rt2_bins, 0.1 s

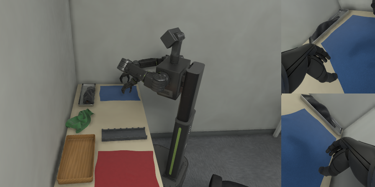R 569 -218 79, 2 1 -100, 82 57 2, 42, tips 13 12 104, 17 66 105, 3 66 105, -11 67 102, -23 69 92. L 457 -66 79, 4 -4 -100, -82 -57 -1, 42, tips 13 -12 104, 18 -66 105, 3 -67 105, -10 -67 102, -23 -68 91. Base. Camera -340 1353 1069, 36 -77 -52, -88 -46 7

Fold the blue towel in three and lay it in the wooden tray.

0 130 126 122 129 129 128 121 128 128 128 128 128 128 128 128 128 128 128 128 128 128 128 129 127 121 128 128 130 124 128 128 128 128 128 128 128 128 128 128 128 128 128 128 128 128 128 128
